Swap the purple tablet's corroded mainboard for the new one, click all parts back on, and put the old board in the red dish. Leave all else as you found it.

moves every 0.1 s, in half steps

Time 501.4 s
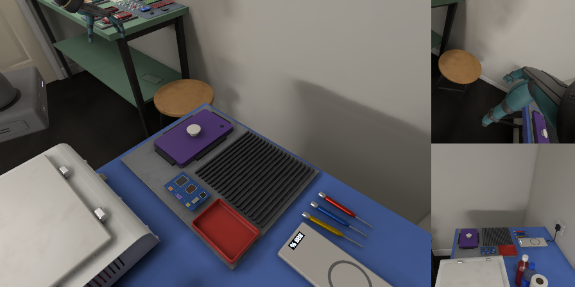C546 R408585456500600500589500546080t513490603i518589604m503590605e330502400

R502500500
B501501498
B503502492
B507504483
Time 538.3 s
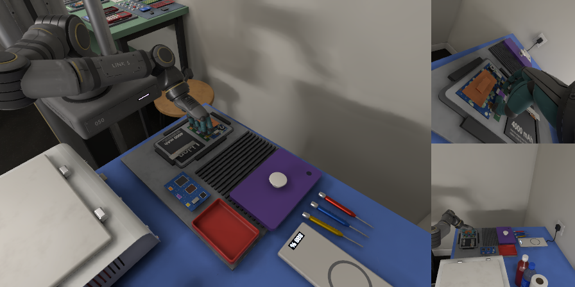C546 R485622381507600494571491430010t515524590i515556592m506537562e402560351

hold
Rt500503500i501495500
Rt500501500i500495500
Rt500497500i500495500
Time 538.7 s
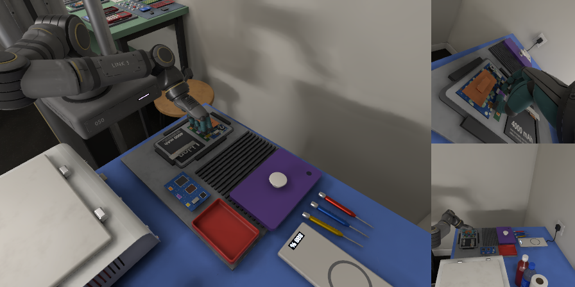C546 R485622381507600494571491430004t515527591i516550592m506537562e402560351

Ri500495500
hold
Rt500502499i500498498
Rt501504498i501497497m500500497
hold
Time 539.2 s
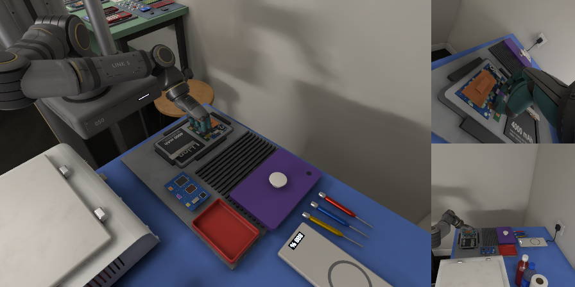C546 R485622381507600494571491430003t515526590i516546591m506537562e402560351

R500500500t500504499
Rt500503500i501496499m500500497
hold
Rm500500497
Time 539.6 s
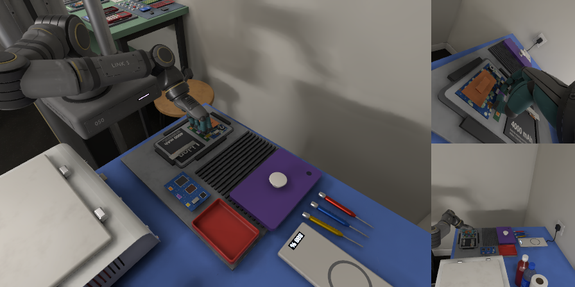C546 R485622381507600494571491430002t515527590i516546592m506537558e402560351

Ri500496498m500500497
hold
hold
R500480500
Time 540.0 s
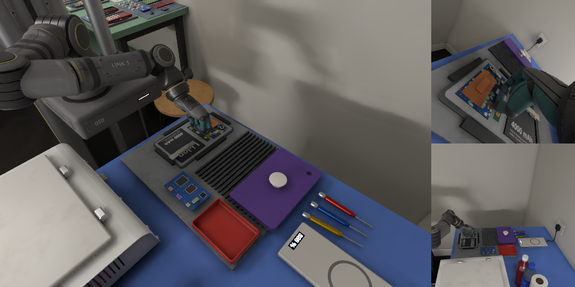C546 R485622381507600494571491430002t515527590i516546592m506537555e402560351

R500462500
R498460496t500504499i501495497
R494474494
R485492481
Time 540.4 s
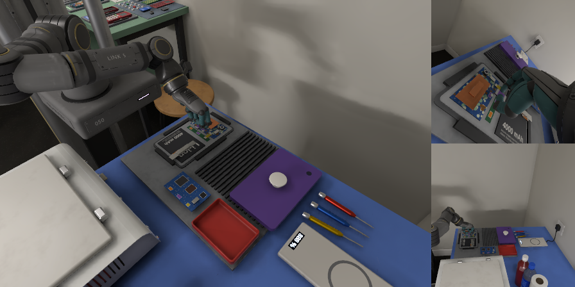C546 R485616380507600494571491430002t515527591i516546592m506537555e401558352

R476502469
R461510450
R449514437e405502507
R449514439
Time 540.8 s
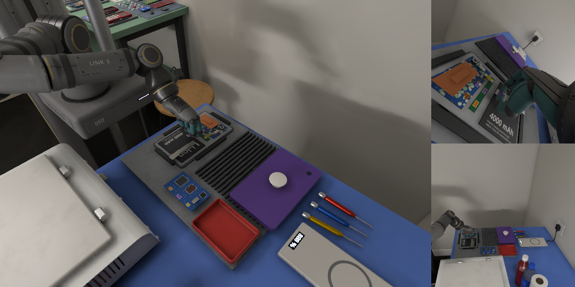C546 R478618372507600494571491430002t515527591i516546592m506537555e391557352

R457514450
R472516466
R485516479
hold
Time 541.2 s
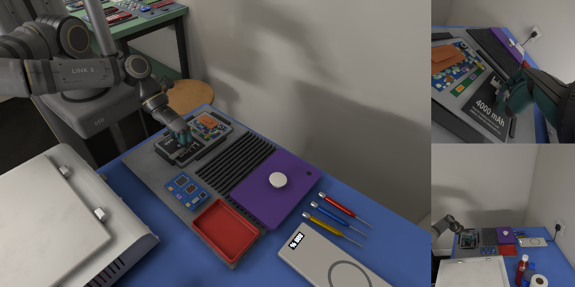C546 R474620367507600494571491430002t515526591i516545591m506537555e381557354

R498506496
Rt501506497i501496499m500501499
hold
hold
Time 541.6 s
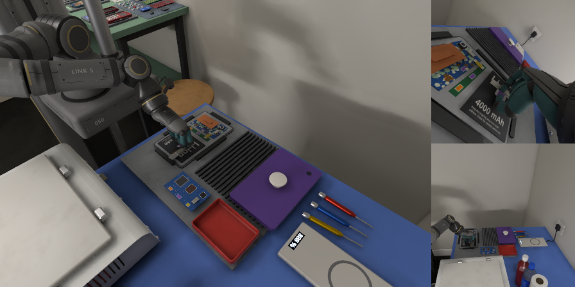C546 R474620367507600494571491430003t515526591i516545591m506538554e380557354

R500500500500500500500
Ri500497500
hold
hold
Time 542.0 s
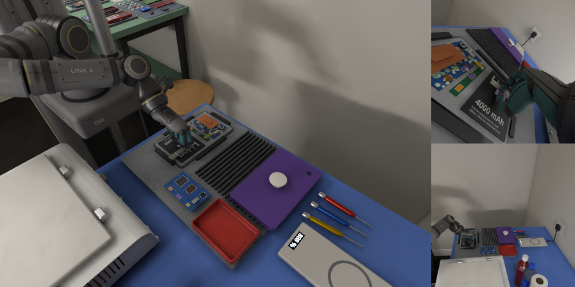C546 R474620367507600494571490430002t515526591i516545592m506538554e380557354

R500500498
hold
hold
hold
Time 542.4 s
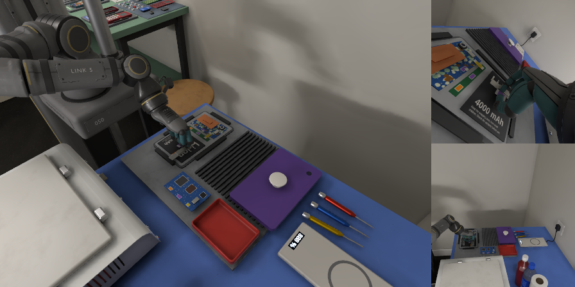C546 R474620367507600494571491430002t515527591i516546592m506538554e380557354

R500500500
hold
hold
hold
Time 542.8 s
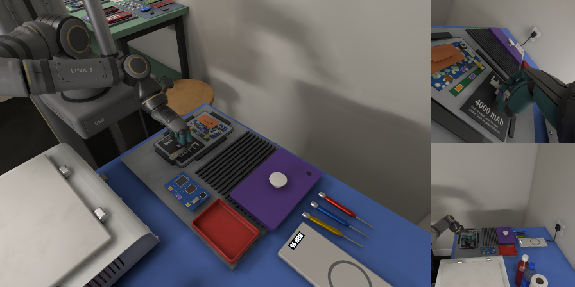C546 R474620367507600494571491430002t515527591i516546592m506538554e380557354

Rt500504498i500497499m500500501
R500504498t500502499i500499499m500500501
R500506496t500499500i500501500m500500499
R500508496m500500499
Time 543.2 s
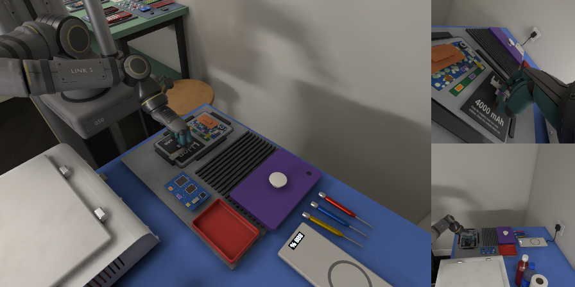C546 R474620367507600494571490430003t515526591i516546591m506538554e380557354

Rt500498500i500503501
Rt500497500i499504501
Rt500494500i499509502m500500501
Rt500496500i498513502m500499504
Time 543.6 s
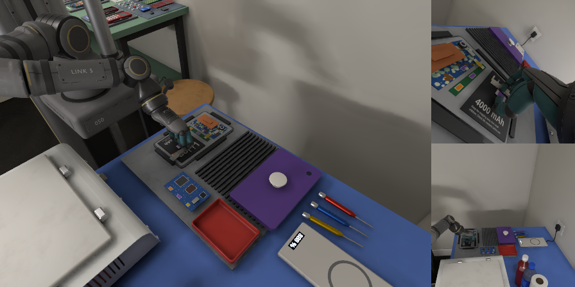C546 R474621367507600494571490430008t515522591i516548590m506538554e380557354

Rt500499500i498514502m500500505
Rt500502500i498512502m500500505
R500502500i499504502m499500506
R504488500t500501499i500499500
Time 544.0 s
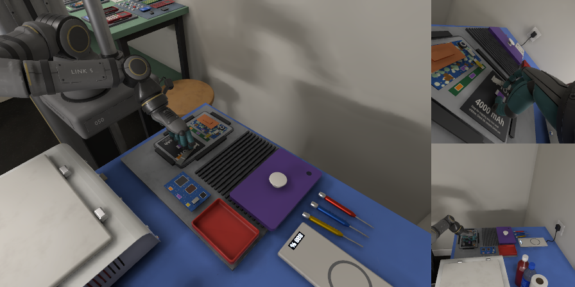C546 R474621367508600494571490430013t515523591i514559591m505537561e380557354

R510474505t500503499i500495500m500499501
R535470518i501494498m500500497
R562478533t500503499m500500497
R582490543t500499501i500499501m500500502
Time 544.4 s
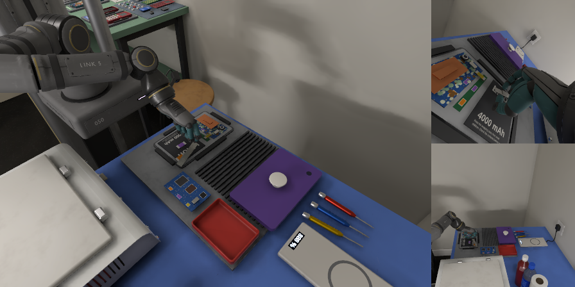C546 R480617370507600494571491430007t515525590i515553590m505537559e386556353

R584496545t500498500i500501501m500500503
R564506536t500501500i500498500m500500501e588516497
R541514522t500499500i499500500m500500501
R520514509t500502500i500498500m500500499
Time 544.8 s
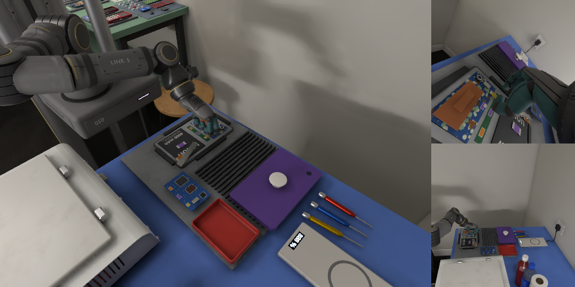C546 R490618375507600494571491430007t515525590i515553591m505536562e401558352

Rt500500501i500501501m500500501
hold
hold
R500508500
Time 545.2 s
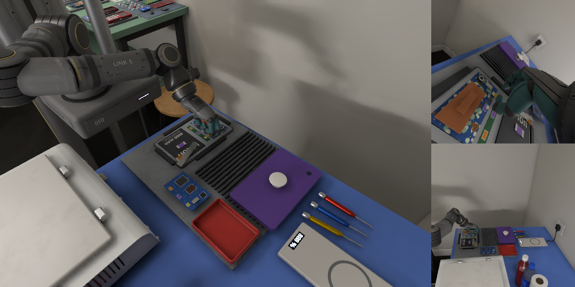C546 R491619375507600494571491430007t515525591i515554592m505536562e403559352

R500516502
R500520502500500502500
R500520500
hold
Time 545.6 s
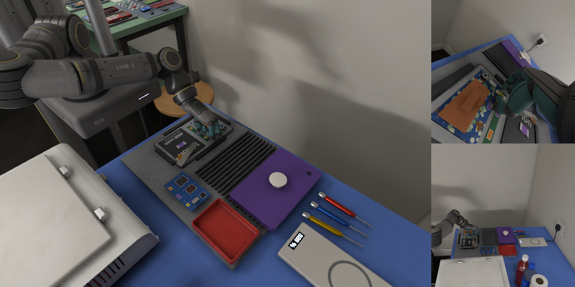C546 R491622376506600494571491430007t515525591i515554592m505536562e404559352

R500506500
hold
Rt500504500i500495500
hold
Rt500504500i500495500
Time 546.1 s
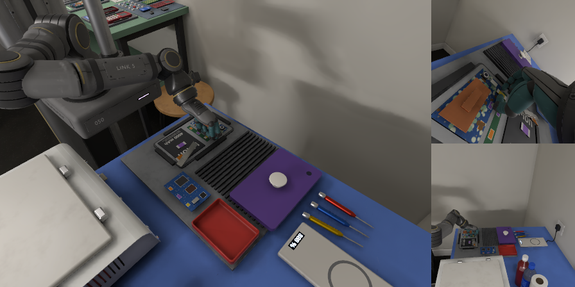C546 R490622376506600494571491430004t514527590i515551592m505536562e404560352

Ri500495500
Rt500497500i500495500
Ri500495500
Rt500498500i500499499
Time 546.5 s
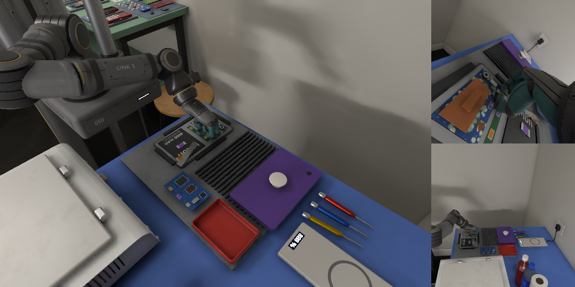C546 R491622376506600494571491430002t514527590i516545592m505536562e404560352

Rt501503499i501498498m500500499
Rt501505499i501497498m500500497
hold
Rm500500497
Rm500500497
Rt500503499
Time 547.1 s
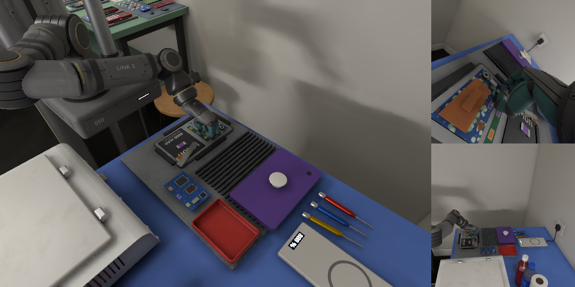C546 R491622376506600494571491430000t515529590i516545591m505537558e404560352

Ri500496498m500500497
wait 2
R500474500
R500452500
R498448498i501496498m500501499
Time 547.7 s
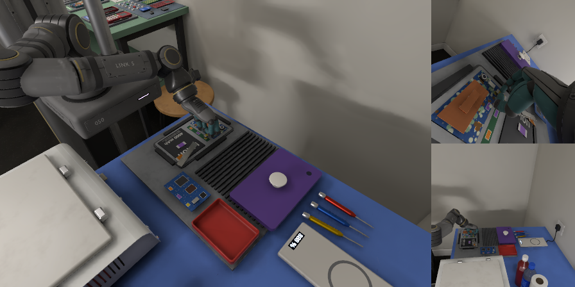C546 R491619376506600494571491430000t515529590i516545591m505537556e403558352

R492468494t501503499
R479494485
R463512476
R454522471e440508499
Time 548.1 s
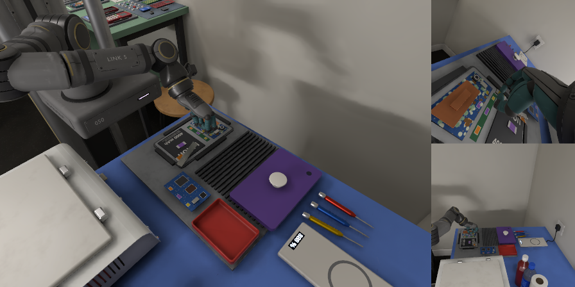C546 R488616374506600494571491430000t515529590i516544591m505538555e399556352

R450524469e434512500
R461524476e454510503
R477522485
R490516493
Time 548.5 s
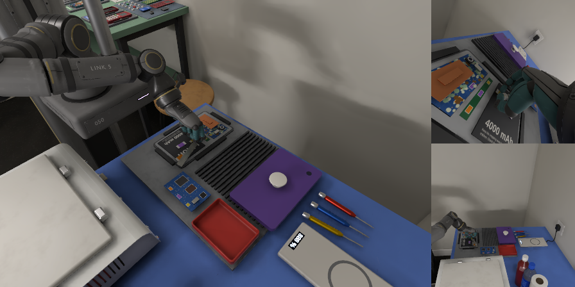C546 R481620370506600494571491430000t515529590i516544591m505538555e391558352

hold
hold
hold
hold
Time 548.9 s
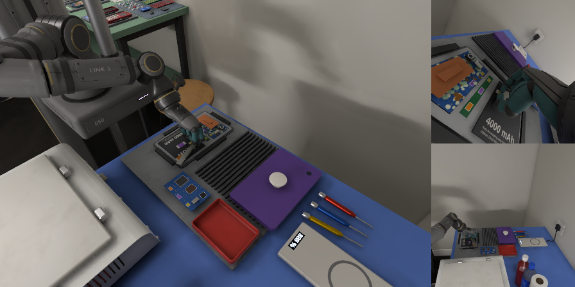C546 R481621370506600494571491430000t515529590i516544591m505538555e390558352

Rt500502499i500499499
Rt500499500i500501500
hold
Rt500498500i500502500
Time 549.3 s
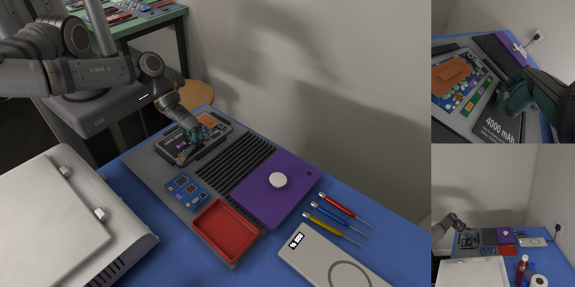C546 R481621370506600494571491430000t515529590i516545591m505538555e390558352

Rt500497500i500503500
Rt500495500i500505500
Ri499507500m500499503
Rt500499501m500500505
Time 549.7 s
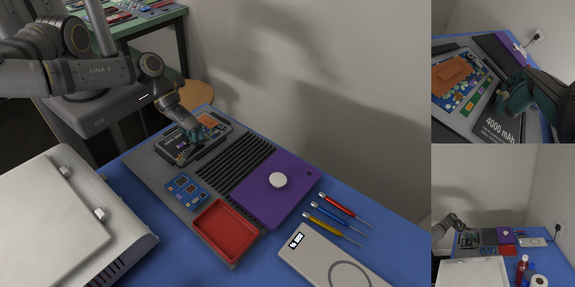C546 R481621370506600494571491430006t515525590i516550591m505537555e390558352

Ri499504501m500500505
Rt500500501i499503501m500500505
R502486500500496500500t499493500i499508500
R502470504500488500500t498485500i498513500
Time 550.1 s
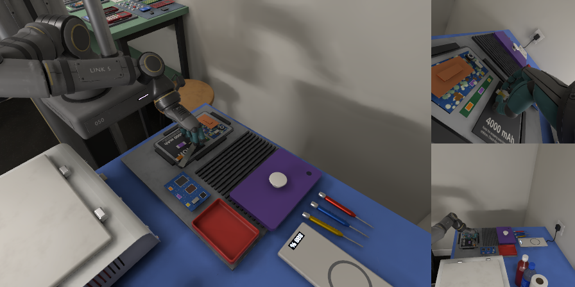C546 R481621370506600494572491431010t515524591i515555592m505537561e390558352

R505468514500468502500t498486501i498512500
R511478525500446504500t499492500
R514490533500428504500
R518496539500418504500t500500499e474488507
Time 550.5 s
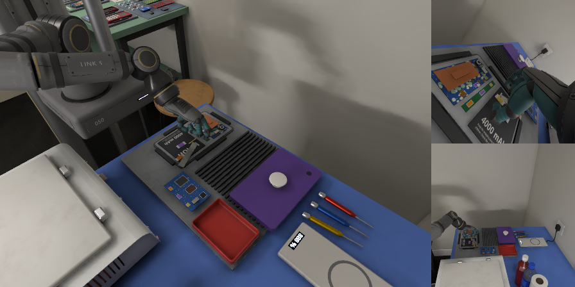C546 R482617373506600495587493451028t513511591i513567592m505537562e386554353

R518498539500414504500e486484507
R518498539500414504500e500482506
R518498539502414504500e510482503
R520498539502414504500e520496497
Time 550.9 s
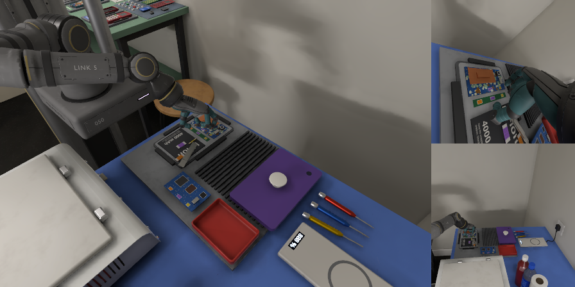C546 R485617380504600498600496497028t513511590i513567592m505537562e385551354

R520498539502414504500e529520490
R520498539500414504500e539542486
R518498539500414504500e547558485
R516498539502418504500e555562487
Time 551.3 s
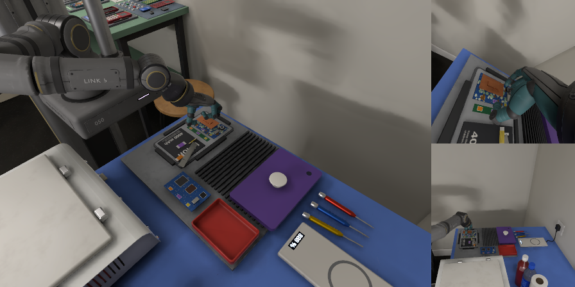C546 R488617386502600499590499544028t513511590i513567592m505537562e390556352

R512504533502432504500e551552491
R509510525502452502500e542540496
R505512514500472500500
R502508506500486500500
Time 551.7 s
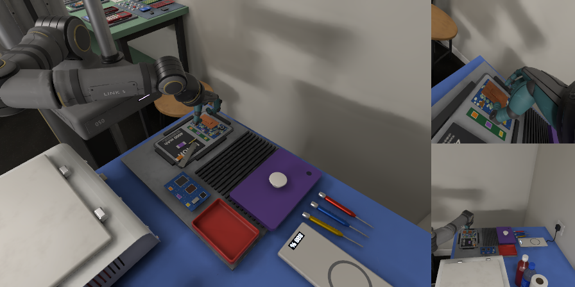C546 R490618391500600500571500570028t513511590i513567592m505537562e397564351

hold
hold
hold
R498508498
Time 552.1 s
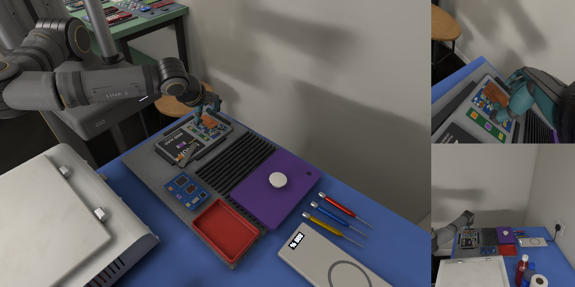C546 R490618391500600500570500572028t513511590i513567592m505537562e398564351

R498514498
R498518498
R498518498
R500512498
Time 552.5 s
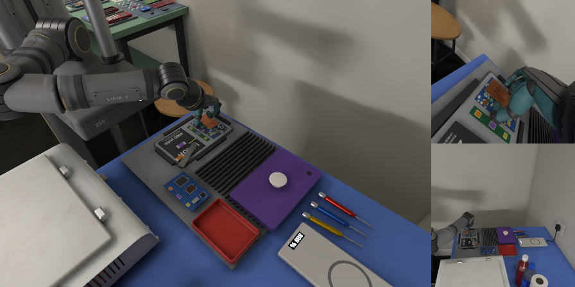C546 R489621391500600500570500572028t513511590i513567592m505537562e398565351

hold
hold
hold
Rt501505500i501495500
hold
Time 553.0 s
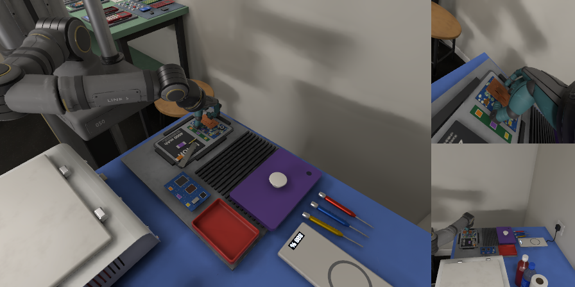C546 R489622391500600500570500572025t513513591i513565592m505537562e398565351

Ri501495500
Ri500495500
Rt500502500i500495500
Ri501495500
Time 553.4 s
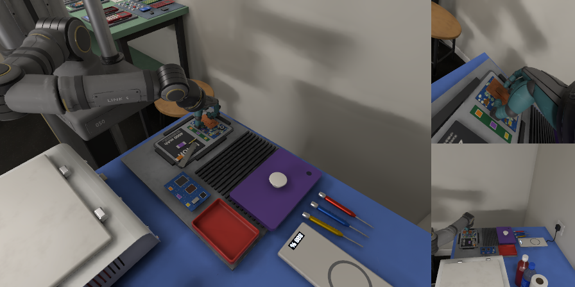C546 R489622391500600500570500572019t514517591i514560592m505537562e398565351

Rt500502500i500500499
Rt499499500i500498499
Rt500501499i500496498m500500499
Rt500502499i501495499m500500497
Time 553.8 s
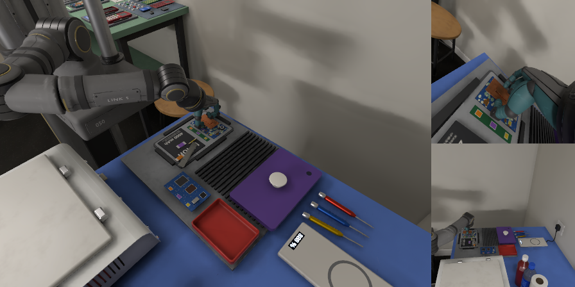C546 R490622391500600500570500572018t513517590i514559591m505537562e398565351

Rt500503499i501495499
Ri501495499m500500497
Rm500500497
hold
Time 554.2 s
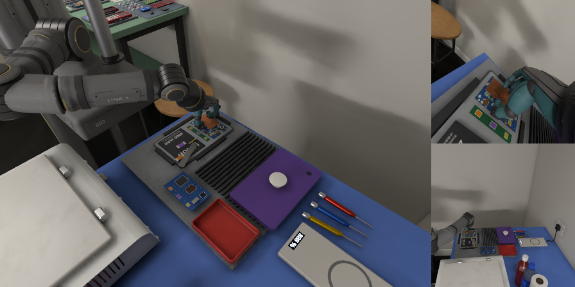C546 R489621391500600500570500572017t514518590i514559592m505537558e398565351

hold
R500486500
R500472500
R500472500
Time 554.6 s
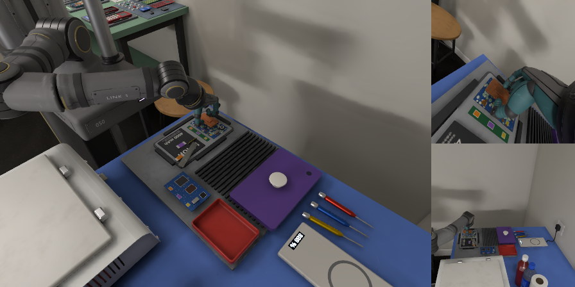C546 R489619391500600500570500572017t514518591i514559592m505537557e398565351

R500482500
hold
hold
hold
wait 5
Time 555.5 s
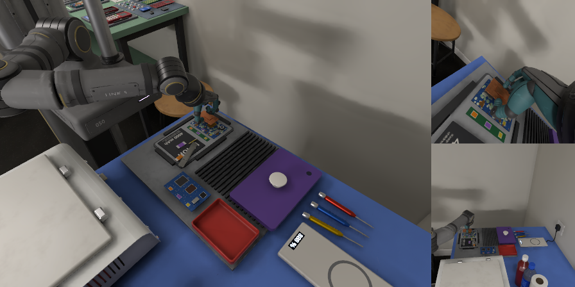C546 R489618391500600500570500572017t514518591i514559592m505537557e398564351

R509494490
R521490475
R543490452e536510502
R562494429500502500500e550518501
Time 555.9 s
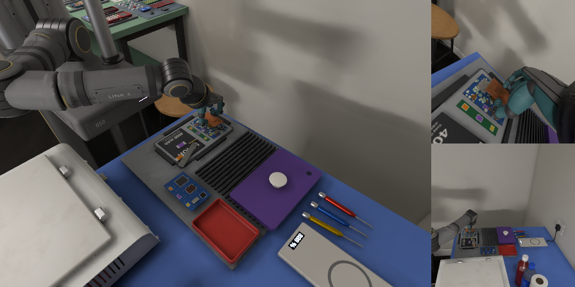C546 R494617386500600500570500572017t514518591i514559592m505537557e400564351

R577496416e566520506
R581498410e574520508
R581500410e579520512
R577500414498500500500e579514518
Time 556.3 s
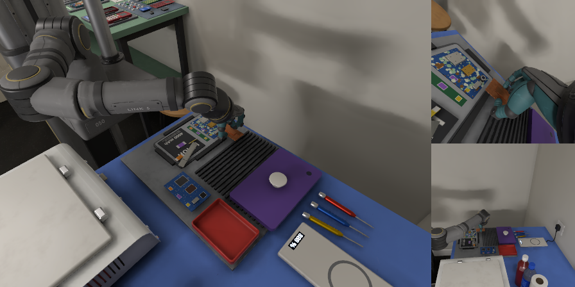C546 R507616372499600501570500571017t514518591i514559592m505537557e411568352

R560514429
R543522448
R524526471
R511524487t500501499i500496498
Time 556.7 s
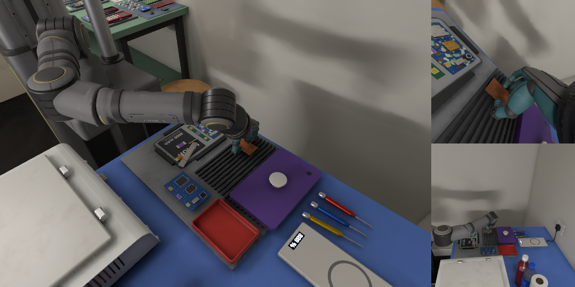C546 R514620364499600500570500571017t514518591i514559592m505537557e421570355

Rt500501500i500499500
Rt500499500i500501500
R500502498t500498500i500502500
Rt500497500i500503500
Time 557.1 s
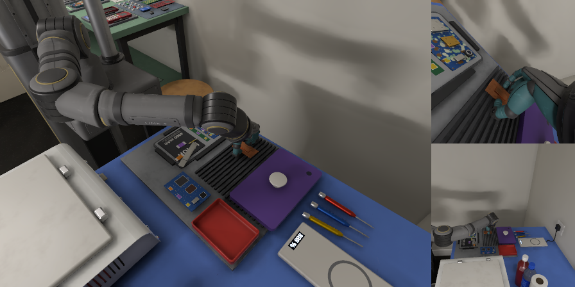C546 R514621363500600500570501571019t514517591i514560592m505537557e421571355

Rt500497500i500503500
Rt499494500i499506500m500500501
Rt498493500i499506500m500500503
Rt497494500m500500504
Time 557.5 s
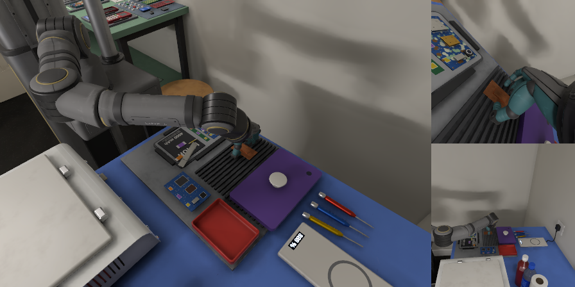C546 R514621363500600500570501571028t512511591i513566592m505537558e421571355

Rt500499500m500500504
hold
Rt502502500m500500502
hold
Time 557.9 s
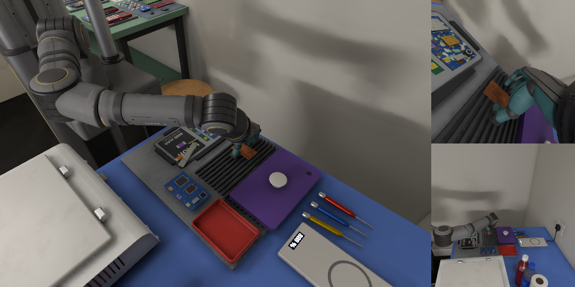C546 R514621363500600500570501571029t513511591i513567592m505537562e421571355

hold
R498482504t501506500i501495500
R491466510
R470466532t500504500i500497500
R447476557t500502499i500498499m500500499e441486481
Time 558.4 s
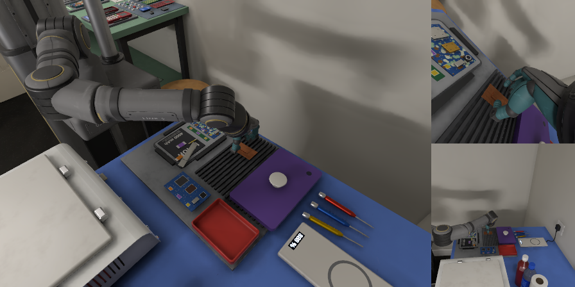C546 R513618365500600500570501571022t514516591i514563592m505537562e419569355

R428488578t500499500m500499500
R419494588t500497500m500499500
R417498592t500500499i501496500m500500499
R415500593t500499500i500500501m500501500e426486492
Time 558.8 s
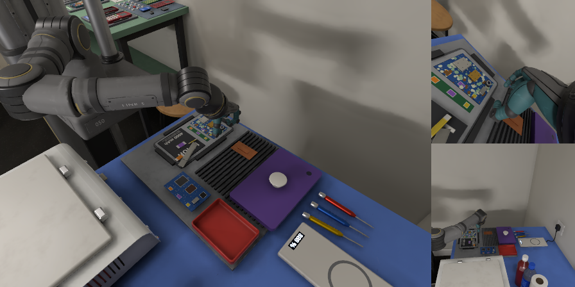C546 R501616378500600499570501571022t513514591i514562591m505536562e407566351

R419500588t500503500i500498500e436484496
R428502578t500501500i499501500m500500501e446488499
R449508557t500502500e464490500
R468514536502498500500i500501500e482496501
